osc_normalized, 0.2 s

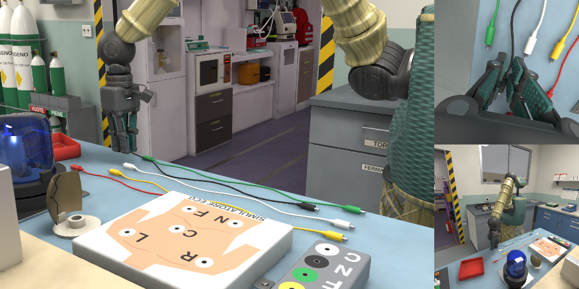R 562 -676 46, 0 3 -100, 100 0 0, 11. Base. Camera 1273 105 360, -78 -55 -29, -58 82 0

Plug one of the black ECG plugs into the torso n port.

[0.032, 0.145, 0.202, 0.201, -0.010, -0.094, 0.90, 0.000, 0.000, 0.000]
